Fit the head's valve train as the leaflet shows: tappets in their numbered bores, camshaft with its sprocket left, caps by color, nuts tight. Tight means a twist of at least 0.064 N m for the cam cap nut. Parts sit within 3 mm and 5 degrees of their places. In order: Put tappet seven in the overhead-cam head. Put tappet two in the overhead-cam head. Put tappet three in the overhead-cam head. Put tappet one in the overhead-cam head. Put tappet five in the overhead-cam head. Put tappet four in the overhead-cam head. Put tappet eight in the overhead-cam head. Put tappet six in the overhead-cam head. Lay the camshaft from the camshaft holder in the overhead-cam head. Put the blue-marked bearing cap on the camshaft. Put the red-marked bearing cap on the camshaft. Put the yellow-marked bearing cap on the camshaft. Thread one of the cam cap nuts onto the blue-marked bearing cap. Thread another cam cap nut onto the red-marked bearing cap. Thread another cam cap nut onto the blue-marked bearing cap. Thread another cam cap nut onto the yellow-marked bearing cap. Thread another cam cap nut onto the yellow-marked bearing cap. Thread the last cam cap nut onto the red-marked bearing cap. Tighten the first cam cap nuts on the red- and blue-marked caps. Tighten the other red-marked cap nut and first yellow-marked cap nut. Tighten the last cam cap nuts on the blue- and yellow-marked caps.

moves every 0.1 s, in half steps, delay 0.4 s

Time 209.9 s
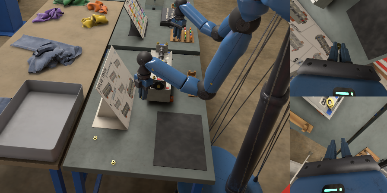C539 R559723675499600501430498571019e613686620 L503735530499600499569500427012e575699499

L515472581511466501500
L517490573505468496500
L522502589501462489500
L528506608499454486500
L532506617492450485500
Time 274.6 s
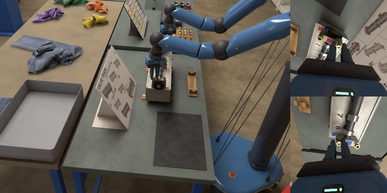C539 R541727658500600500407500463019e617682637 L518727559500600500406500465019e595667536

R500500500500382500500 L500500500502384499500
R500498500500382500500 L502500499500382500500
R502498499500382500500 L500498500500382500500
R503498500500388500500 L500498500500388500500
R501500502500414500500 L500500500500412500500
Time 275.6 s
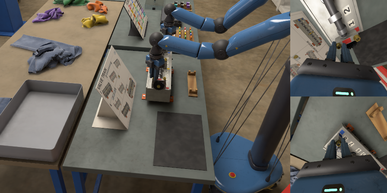C539 R541727658500600500577500436019e618682638 L518727559500600500576500434019e594667536

hold
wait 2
R502498499500540500500 L500498500500542500500
R502498499500580500500 L500498500500586500500
R500498500500594500500 L500498500500602500500
R500498500500594500500 L500498500500604500500
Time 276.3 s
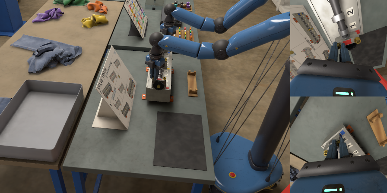C539 R541728658500600500582500443012e617682638 L518727559500600500580500440012e594667536

R500498500500596500500 L500498500500604500500
R500498500500594500500 L500498500500602500500
R498498501502594499500 L500498500500602500500
R500498503502594499500 L502498499500604500500
R500498503501596502500 L502498499500604500500
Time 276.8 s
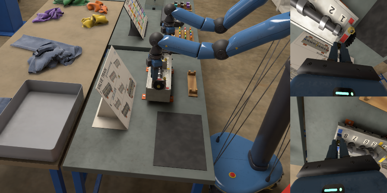C539 R541728657500600500530500405012e618682637 L518727559500600500522500402012e594667536

R500500503501596502500 L502498499500602500500
R501500504500594500500 L502498499500602500500
R501500504500594500500 L502500499500604500500
R501500504503596500500 L502500499500604500500
R501500504503596500500 L502500499500604500500
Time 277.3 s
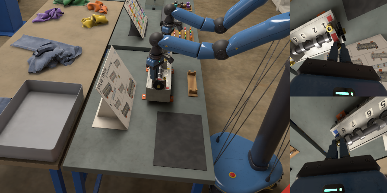C539 R541728657500600500444500417012e618682637 L518727559500600500431500428012e594667536

R502500506502594499500 L502500499500602500500
R502500506500596500500 L502500499498602501500
R504500505502596499500 L500500500498604501500
R504500505502592499500 L500500500500600500500
R504500505502572499500 L500500500500578500500
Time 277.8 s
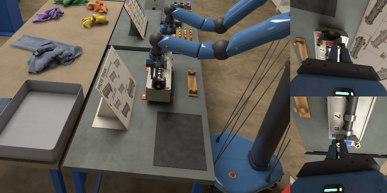C539 R541728657500600500400500492012e617682637 L518727559500600500402500517012e594667536

R505500504502548499500 L500500500500552500500
R504500502500524500500 L502500499500526500500
hold
L503498500500502500500
hold
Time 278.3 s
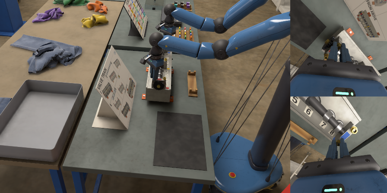C539 R541728657500600500423500564013e617682637 L518727559500600500447500585013e594667536

R504500502502500499514 L503498500500500500515
R502500503502500499506 L503498500500500500506
hold
hold
R502498499 L500500500
hold
